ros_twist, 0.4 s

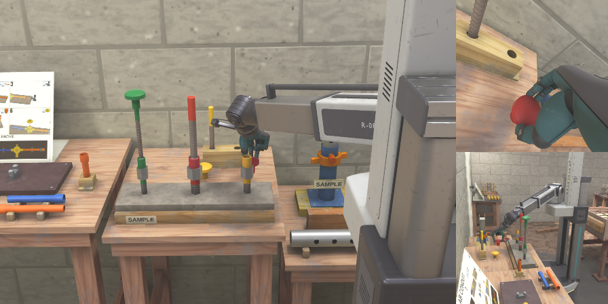R 648 389 840, 0 0 -100, 92 -39 0, 46, tips 15 15 122, 24 76 123, 6 76 123, -8 28 68, -17 30 58. Base. Camera -830 449 1566, 90 1 -43, 0 -100 -2

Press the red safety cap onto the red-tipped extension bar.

twist: {linear: {x: -0.033, y: 0.033, z: 0.219}, angular: {x: -0.01, y: 0.00, z: 0.19}}
gripper: {position: 0.031}
thumb: {thumb_x: 0.000, thumb_y: 0.000, thumb_z: 0.000}
index: {index_x: 0.000, index_y: 0.000, index_z: 0.000}
middle: {middle_x: 0.000, middle_y: 0.000, middle_z: 0.000}
ring: {ring_x: 0.000, ring_y: 0.001, ring_z: -0.007}
little: {little_x: -0.001, little_y: 0.002, little_z: -0.002}
cmd_vel: {linear: {x: 0.000, y: 0.000}, angular: {z: 0.000}}
